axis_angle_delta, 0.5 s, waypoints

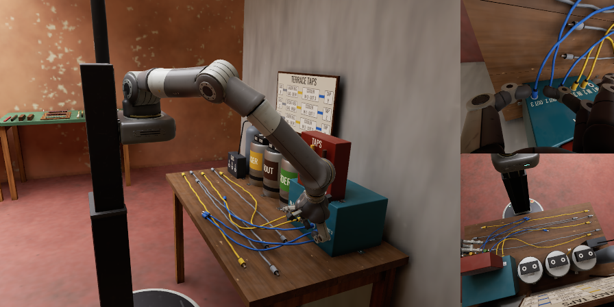R 534 -441 122, 26 32 -91, -3 95 32, 20, tips 0 -23 157, 30 122 159, 0 20 160, -30 122 159. Base. Camera -150 -1258 696, 40 88 -28, 91 -41 2

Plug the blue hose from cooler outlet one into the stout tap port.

position: -4.2 11.5 1.9; rotation: -0.14 0.12 0.98 15.5; gripper: 1.8; thumb: 0.0 0.1 0.1; index: 0.0 0.2 -0.3; middle: 0.0 0.0 0.0; ring: 0.0 0.2 -0.2
base: 0.0 0.0 0.0
